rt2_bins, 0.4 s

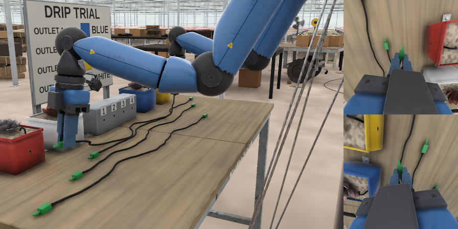R 563 -301 877, 10 -12 -99, -93 -37 -5, 12. L 547 382 878, 5 14 -99, 96 -28 1, 12. Base. Camera 11 992 1144, 39 -89 -25, -92 -40 1

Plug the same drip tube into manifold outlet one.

0 127 136 129 126 130 214 254 132 59 128 130 128 35 255 128 128 128
